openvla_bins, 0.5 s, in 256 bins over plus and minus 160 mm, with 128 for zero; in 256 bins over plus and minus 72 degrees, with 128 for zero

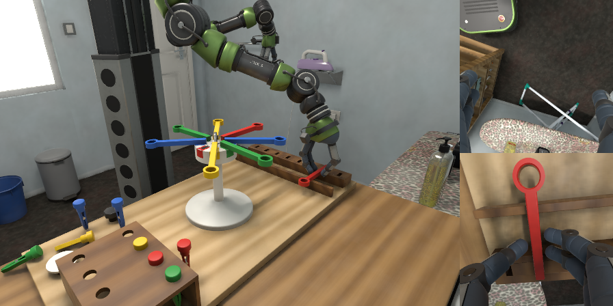R 250 46 830, 3 91 41, -70 -27 66, 19, tips 0 -18 146, 12 17 146, -12 17 147. L 175 -382 1313, 3 91 40, 51 -36 78, 126, tips 0 75 145, 12 -74 147, -12 -74 147. Base. Camera 449, -3 -91 -41

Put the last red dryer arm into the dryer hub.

128 128 129 128 128 128 38 128 128 128 128 128 128 128 128 128 128 128 128 128 128 128 255 128 128 128 128 128 128 128 128 128 128 128 128
